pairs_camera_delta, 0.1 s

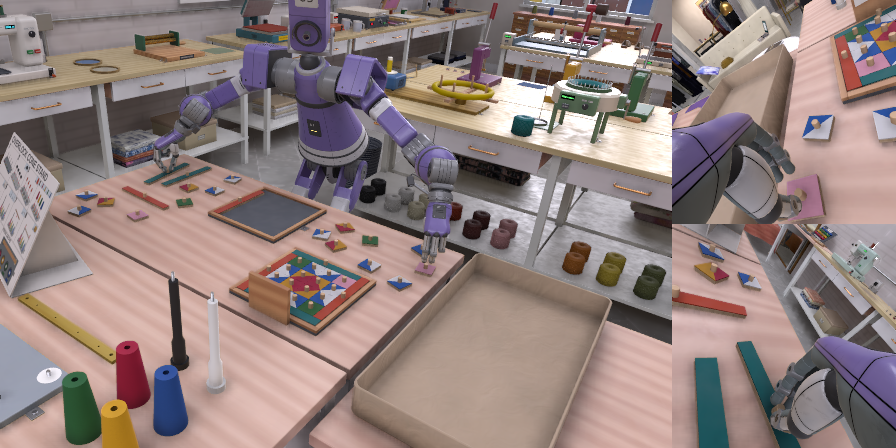R -583 -195 1916, -7 89 46, -97 4 -24, 4, tips 15 37 125, 24 56 125, 6 55 126, -10 41 65. L 241 80 1453, -6 89 46, 12 -45 88, 23, tips 15 -28 125, 24 -66 126, 6 -66 125, -10 -40 67. Base. Camera 777, 7 -88 -46

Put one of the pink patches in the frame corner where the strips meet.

R: position x=+1 y=-13 z=-7 grip=-4 thumb thumb_x=+0 thumb_y=+4 thumb_z=-1 index index_x=+0 index_y=-1 index_z=+0 middle middle_x=+0 middle_y=-2 middle_z=-1 ring ring_x=+0 ring_y=+0 ring_z=-1 | L: position x=+0 y=+0 z=+0 thumb thumb_x=+0 thumb_y=+0 thumb_z=+0 index index_x=+0 index_y=+0 index_z=+0 middle middle_x=+0 middle_y=+0 middle_z=+0 ring ring_x=+0 ring_y=+1 ring_z=-1 | base forward=+0 left=+0 turn_left=+0.0
